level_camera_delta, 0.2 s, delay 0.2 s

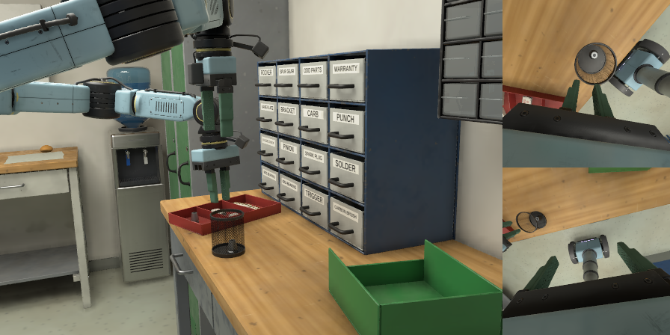R -65 88 864, 0 100 0, 33 0 -94, 110. L -87 288 1142, 6 100 -6, -74 0 -67, 25. Camera 420, -1 19 98, 100 4 0

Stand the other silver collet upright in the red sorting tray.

R500500500 L516501464497500497500
